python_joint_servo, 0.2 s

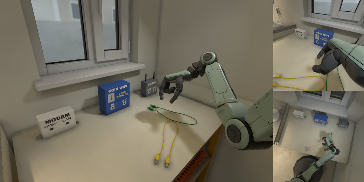R joints 27 16 111 51 -108 -14, 545 -30 164, -16 49 -86, 93 37 4, 20, tips 20 27 149, 21 79 150, 8 52 89, -13 49 80. Torso joints 643. Base. Camera 102 434 472, 77 -49 -40, -53 -85 3
arm.servo_j([0.475, 0.271, 1.930, 0.898, -1.883, -0.249])
arm.gripper.move(0.020)
arm.move_thumb(0.020, 0.027, 0.149)
arm.move_index(0.021, 0.079, 0.150)
arm.move_middle(0.008, 0.052, 0.089)
arm.move_ring(-0.013, 0.049, 0.080)
torso.move(0.643)
base.move(0.000, 0.000, 0.000)

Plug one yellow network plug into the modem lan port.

arm.servo_j([0.446, 0.209, 1.882, 0.952, -1.884, -0.287])
arm.gripper.move(0.013)
arm.move_thumb(0.020, 0.033, 0.148)
arm.move_index(0.022, 0.071, 0.148)
arm.move_middle(0.008, 0.052, 0.088)
arm.move_ring(-0.013, 0.049, 0.079)
